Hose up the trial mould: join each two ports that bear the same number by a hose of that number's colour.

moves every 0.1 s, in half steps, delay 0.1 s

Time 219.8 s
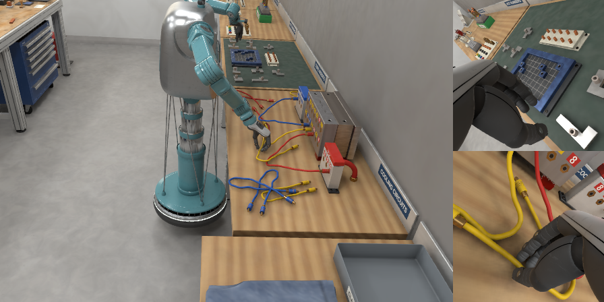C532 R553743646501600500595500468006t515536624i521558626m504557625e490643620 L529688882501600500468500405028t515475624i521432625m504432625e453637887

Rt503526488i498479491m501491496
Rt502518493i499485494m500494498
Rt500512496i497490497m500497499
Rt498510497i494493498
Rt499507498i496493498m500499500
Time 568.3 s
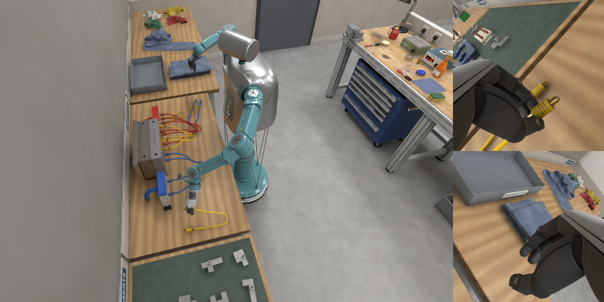C549 R430764684500600500444500583028t515526624i521568625m504568625e501708710 L447799409489599499504501600010t515466624i521440625m505442626e516715444

L510390520506510512500
L512382524508514516500
L513376529510516517500
L514374532512516518500
L514374532513516519500
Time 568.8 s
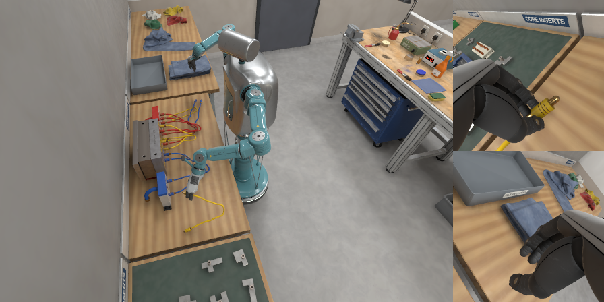C549 R431764684500600500444500583028t515526624i521568625m504568625e501708710 L450767416475597509516495599010t515466624i521440625m505442626e539710442

L514374532513516519500
L515376533513518519500
L518378540514518518500
L521386550517520517500
L527406571517526514500e529512508
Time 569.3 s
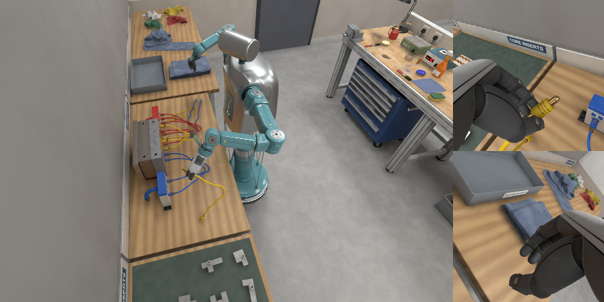C549 R431764684500600500444500583028t515526624i521568625m504568625e501708710 L454735427462589526533487593010t515466624i521440625m505442626e551710444

Re499506502 L533434588517530510500e527520507
L533480595515528506500
L526522590512526501500
L513562564507516497500
L496582536
